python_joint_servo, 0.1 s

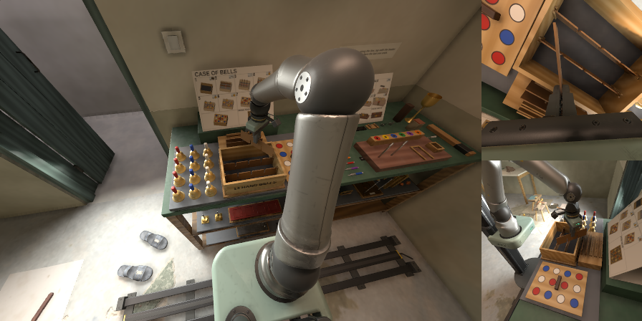R joints 16 22 14 104 -7 55 -38, 529 -36 186, 0 0 -100, -63 78 0, 2. Torso joints 517. Camera 8 136 703, 62 -12 -78, -18 -98 0
arm.servo_j([0.272, 0.385, 0.248, 1.812, -0.115, 0.958, -0.655])
arm.gripper.move(0.002)
torso.move(0.517)

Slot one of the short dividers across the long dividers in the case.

arm.servo_j([0.270, 0.338, 0.215, 1.882, -0.090, 0.931, -0.534])
arm.gripper.move(0.000)
